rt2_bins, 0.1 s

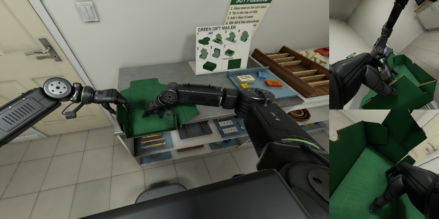R 490 -24 10, 0 0 -100, 27 96 0, 62, tips 13 -12 103, 13 89 104, 5 37 63, -8 34 56, -18 33 50. L 451 91 157, 0 -41 -91, 1 91 -41, 42, tips 13 0 105, 13 -71 106, 5 -37 62, -8 -34 56, -18 -33 50. Base. Head -12 52. Camera 123 -15 534, 60 -13 -79, -21 -98 0

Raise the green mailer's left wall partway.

0 128 128 128 128 128 128 106 128 127 128 128 128 128 128 128 128 128 128 128 128 128 128 145 132 128 139 120 128 128 128 128 128 128 122 128 128 128 128 128 128 128 128 128 128 128 128 128 128 128
